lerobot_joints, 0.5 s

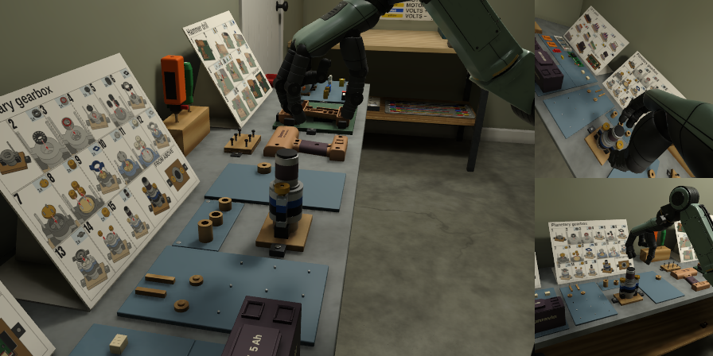R joints 9 4 134 3 -101 -3, 519 -39 217, 0 0 -100, 100 -8 0, 57, tips 19 18 148, 31 94 150, 9 94 150, -13 49 80. Torso joints 766. Camera 753 659 437, -19 -89 -42, -98 21 0
{"j1.pos": 9.1, "j2.pos": 3.7, "j3.pos": 134.3, "j4.pos": 3.1, "j5.pos": -101.3, "j6.pos": -3.0, "grip.pos": 49, "thumb_x.pos": 19.5, "thumb_y.pos": 18.3, "thumb_z.pos": 148.4, "index_x.pos": 31.1, "index_y.pos": 93.6, "index_z.pos": 149.9, "middle_x.pos": 8.6, "middle_y.pos": 94.2, "middle_z.pos": 149.8, "ring_x.pos": -13.4, "ring_y.pos": 48.7, "ring_z.pos": 79.6, "t1.pos": 765.9}

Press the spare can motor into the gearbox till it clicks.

{"j1.pos": 9.2, "j2.pos": 4.0, "j3.pos": 133.9, "j4.pos": 3.3, "j5.pos": -101.7, "j6.pos": -3.1, "grip.pos": 49, "thumb_x.pos": 19.6, "thumb_y.pos": 18.4, "thumb_z.pos": 148.3, "index_x.pos": 31.1, "index_y.pos": 93.7, "index_z.pos": 149.8, "middle_x.pos": 8.6, "middle_y.pos": 94.3, "middle_z.pos": 149.8, "ring_x.pos": -13.7, "ring_y.pos": 48.9, "ring_z.pos": 79.2, "t1.pos": 765.9}
